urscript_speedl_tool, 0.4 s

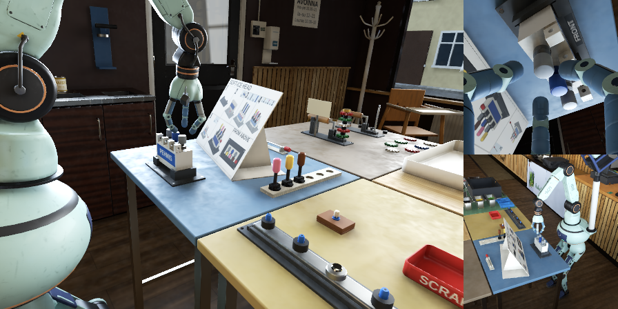R -130 220 857, -9 98 18, -91 -15 39, 40, tips 0 -27 146, 24 14 147, -24 14 147. Base. Camera 378, 1 33 94, 100 -4 0

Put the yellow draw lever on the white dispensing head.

speedl(in_tool([0.036, -0.190, -0.055, 0.24, 0.03, 0.30]), a=5)
rq_move(183)
set_thumb([0.000, 0.000, 0.000])
set_index([0.000, 0.000, 0.000])
set_middle([0.000, 0.000, 0.000])
set_base([0.000, 0.000, 0.000])
